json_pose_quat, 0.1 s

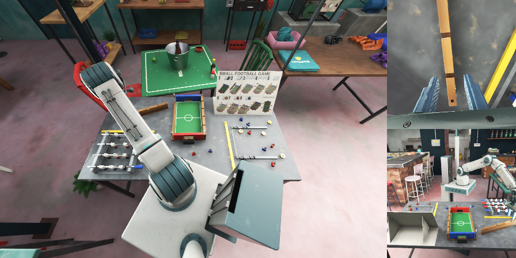R 614 -326 104, 0 0 -100, -70 71 0, 37. Base. Head -67 56. Camera -50 84 812, 22 -51 -83, -92 -39 0
{"arm": {"position": [0.614, -0.326, 0.104], "rotation": [0.000, -0.378, 0.926, 0.001], "gripper": 0.037}, "base": [0.000, 0.000, 0.000], "head": [-1.174, 0.979]}

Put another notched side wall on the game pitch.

{"arm": {"position": [0.624, -0.315, 0.080], "rotation": [0.000, -0.379, 0.925, 0.002]}, "base": [0.000, 0.000, 0.001], "head": [-1.173, 0.978]}
